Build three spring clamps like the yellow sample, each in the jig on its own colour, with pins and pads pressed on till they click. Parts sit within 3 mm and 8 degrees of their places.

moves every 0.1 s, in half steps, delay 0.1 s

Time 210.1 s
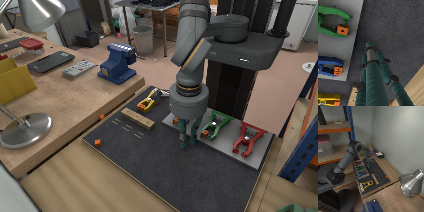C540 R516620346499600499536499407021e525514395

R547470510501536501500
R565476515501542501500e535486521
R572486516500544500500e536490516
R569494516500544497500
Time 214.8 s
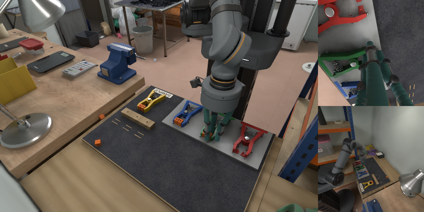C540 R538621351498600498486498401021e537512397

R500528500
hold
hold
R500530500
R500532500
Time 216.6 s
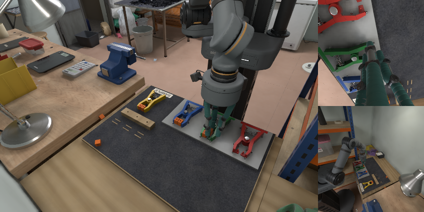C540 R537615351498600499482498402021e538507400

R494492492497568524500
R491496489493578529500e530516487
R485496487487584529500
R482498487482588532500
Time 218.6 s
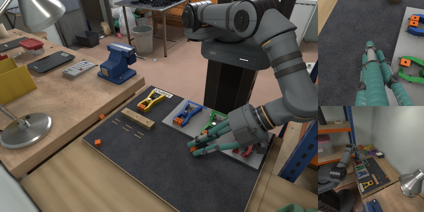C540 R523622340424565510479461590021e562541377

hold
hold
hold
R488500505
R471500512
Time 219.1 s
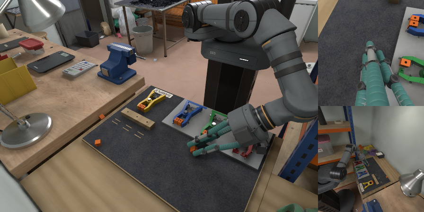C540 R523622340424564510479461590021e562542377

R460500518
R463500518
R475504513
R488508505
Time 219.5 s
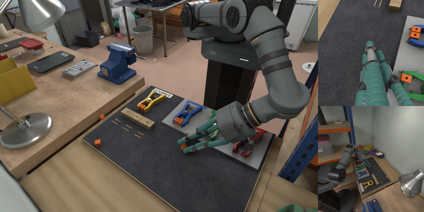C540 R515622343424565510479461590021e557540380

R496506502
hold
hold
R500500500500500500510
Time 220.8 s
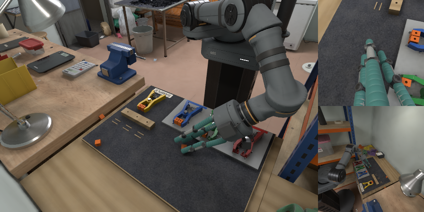C540 R514620343424565510479461590030e556538381

R499474499515486489500
R497490500530472478503
R499498501539458471500
R497498500543448464500
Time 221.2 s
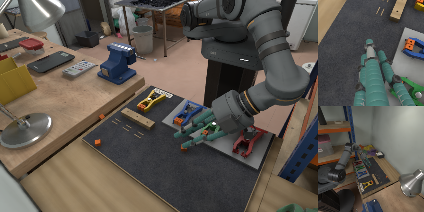C540 R514615343429570510466454582030e553531383

R497498500543440461500
R497498500540436461500
R499498499539430460500
R499500499535428461500e455470524
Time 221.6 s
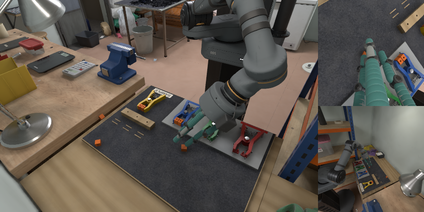C540 R513614344449586506420450534033e543518388

R499500499529426462500
R497500500523424462500
R497502497518422462500
R497502500514422464500
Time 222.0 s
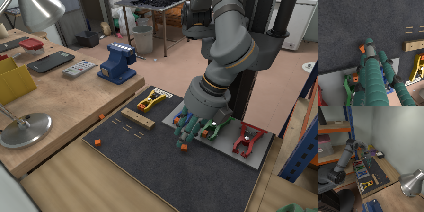C540 R513614343470595503406471482033e535515392

R497502500510426468500
R499502499504434471500
R499504499500448479500
R499504499499464486500
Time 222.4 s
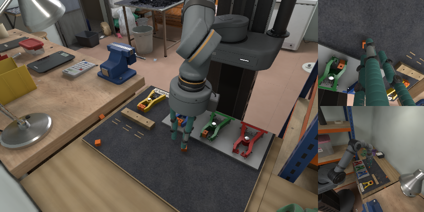C540 R512615343493600500426495433033e526513394

R500502500500480492500
hold
hold
hold
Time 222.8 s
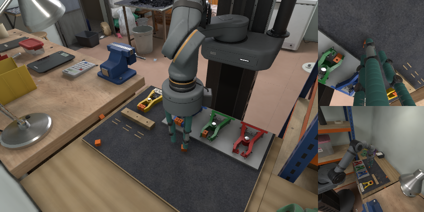C540 R512615343500600499438499421033e523513394

R499512504
R496524507
R496532504501498501500
R499532501
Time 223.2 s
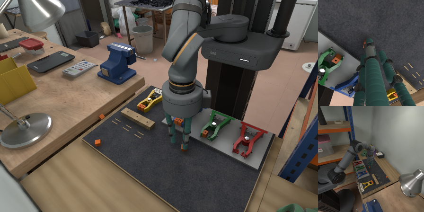C540 R512618344500600499438499421033e523514394

R501530499500500500500
R500524500
R499516501
R500508500
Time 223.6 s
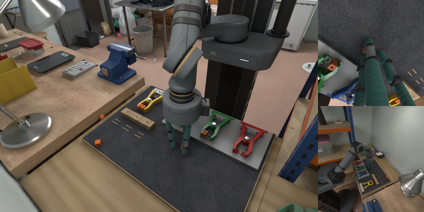C540 R511624344499600500439499421033e522518392

hold
hold
R500500500500500500476
hold
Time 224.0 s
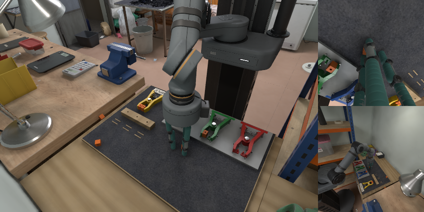C540 R511625344499600500439499421033e522518391

hold
hold
hold
hold
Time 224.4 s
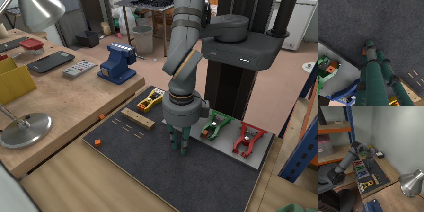C540 R511625344499600500439499421023e522518391

hold
hold
hold
hold
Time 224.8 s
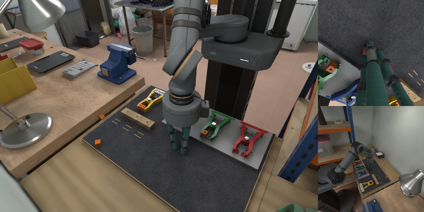C540 R511625344499600500439499421022e522518391

R500486500
R500472500500502503500e505492510
R501476501509508514500
R503488503520516529500
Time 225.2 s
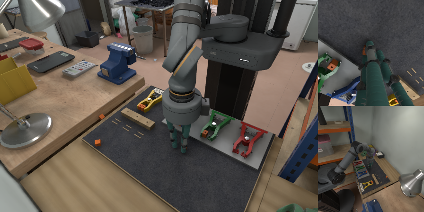C540 R511622344497600500437499422022e524517392

R504498501529524545500
R503498503533530556500
R502498510534534570500
R502500513533534577500
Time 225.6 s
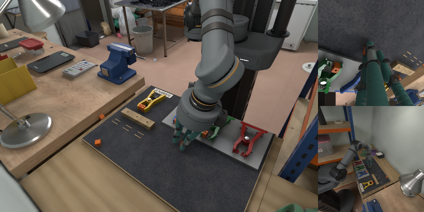C540 R512621345473594521427494432022e535521380

R503502508527528578500
R503504505522522571500
R502510507514514553500
R502514507508508534500
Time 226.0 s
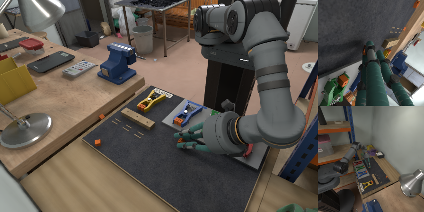C540 R513621347438562548424465446022e554540359

R500510506504504517500
hold
hold
hold
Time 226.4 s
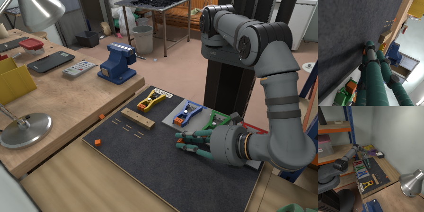C540 R513623348431550553428456447022e559549354

R500500500500500500510
R501500499500500500508
hold
hold
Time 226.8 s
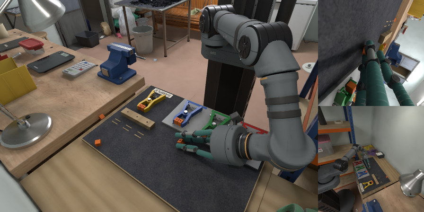C540 R513623348431550553428456447027e559549354

hold
hold
R500488500
R500478500500498497500
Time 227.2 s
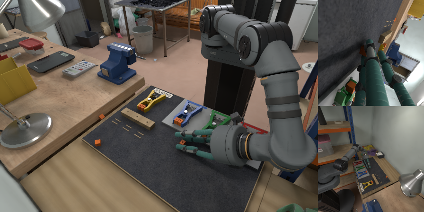C540 R513623348431550553428456447030e559549354

R500478500500492482500
R500486500501486466503e469446534
R500490500501478450500
R501492499501470442500
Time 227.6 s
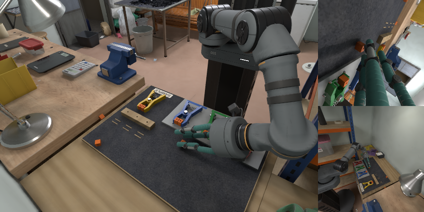C540 R513619347437561547426469441033e553536361

R505492497496460435500
R507494495492452431500
R505498497488448433500
R504502496484446434500
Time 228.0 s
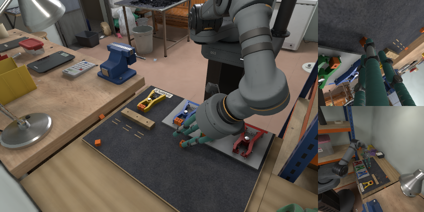C540 R514618347457585531438497422033e544522373

R505506494481448443500
R504510496479452452500
R503512497481462464500
R501512499484474475500
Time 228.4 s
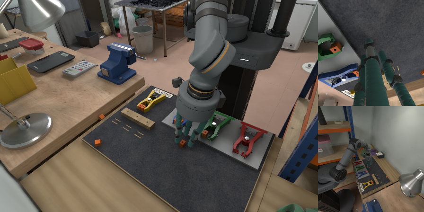C540 R515619346489599507474504403033e530513389

R501510499492488488500
hold
hold
hold
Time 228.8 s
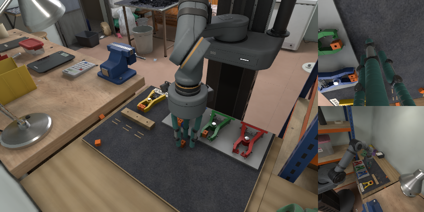C540 R515620346499600499487499401033e525512393

hold
hold
R499510501
R497518503500502500500
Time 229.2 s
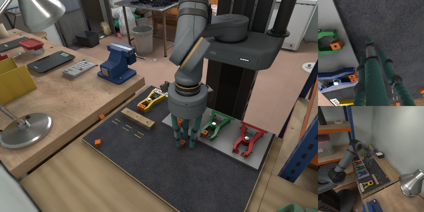C540 R515621346499600499486499401033e525513393

R499516501
R500510500
R500506500
R500504500
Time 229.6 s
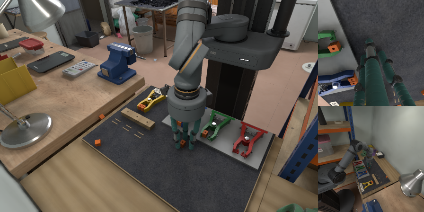C540 R515624346499600499485499401033e524514392

hold
R500502500
R500500500500500500476
R500500500
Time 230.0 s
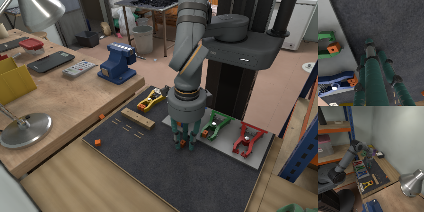C540 R515624346499600499485499401033e524514392

hold
hold
hold
hold
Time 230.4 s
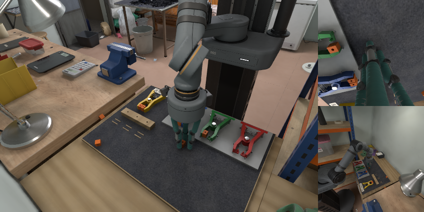C540 R515624346499600499485499401022e524514392

hold
hold
hold
hold
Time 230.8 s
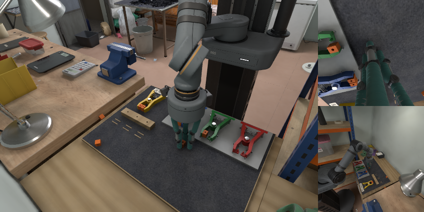C540 R515624346499600499485499401021e524514392

R500488500
R503474500
R513466504
R529466507
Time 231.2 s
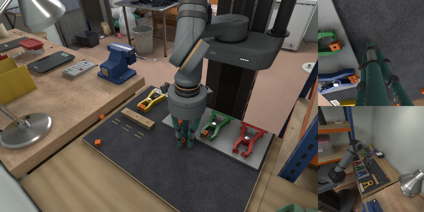C540 R515621346499600499485499401021e525513393

R550470510
R567476515e535482521
R573484517
R570494517
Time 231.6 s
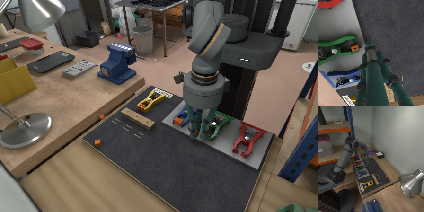C540 R527615349499600499485499401021e531508397

R552508511
R530518505
R513514504
hold
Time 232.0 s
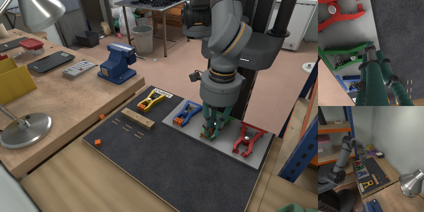C540 R537616351499600500485499401021e537507398

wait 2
R500500500
hold
R500502500
R497504500
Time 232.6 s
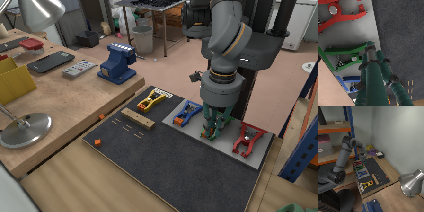C540 R537617351500600499485499401021e537507398

R497506500
R500508500
R500508500
R500508500
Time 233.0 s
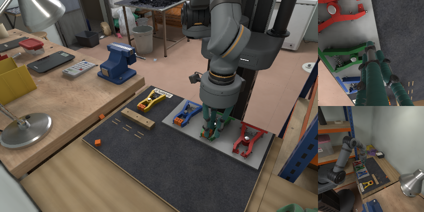C540 R537618351500600499485499401021e537507397

R500510500
R500500500
hold
hold
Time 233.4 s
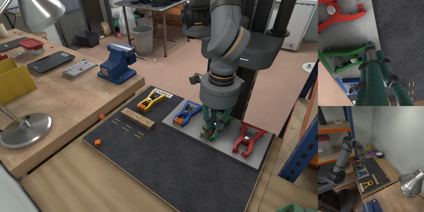C540 R537618351499600499485499401021e537508397

hold
hold
hold
R500494500
R500490500
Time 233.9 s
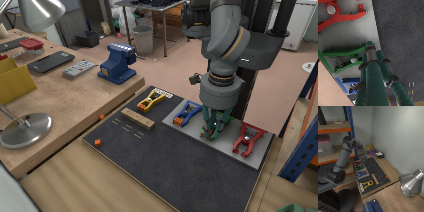C540 R537619351499600499485499401021e537508397

R500492500
hold
hold
hold
R503502500
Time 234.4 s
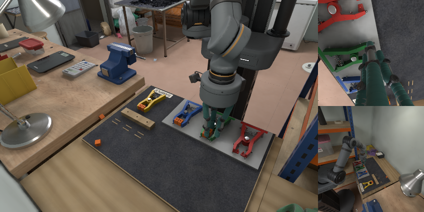C540 R537617351499600499485499401021e537507398

R503504500
R501504501
R500506500
R500506500
